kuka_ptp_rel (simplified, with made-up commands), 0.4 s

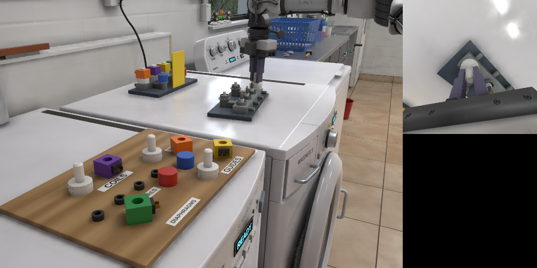R joints 77 108 -96 77 -71 88 111, 708 -372 71, 0 0 -100, -92 39 0, 15. Torso joints 688. Base. Camera 342 712 317, 43 -83 -36, -89 -46 0

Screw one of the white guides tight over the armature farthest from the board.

PTP_REL {A1 0.02, A2 0.10, A3 -0.22, A4 -0.19, A5 0.49, A6 -0.18, A7 3.55}
GRIP(6.9)
